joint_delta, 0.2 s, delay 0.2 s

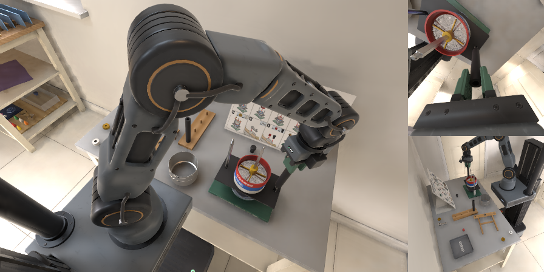R joints 49 17 105 0 58 -92, 344 -323 265, 0 0 -100, 69 -72 0, 20. Torso joints 509. Base. Camera -36 -217 741, 57 25 -78, 45 -89 5

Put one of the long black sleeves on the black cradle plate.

R500535529500434501480 B500500500
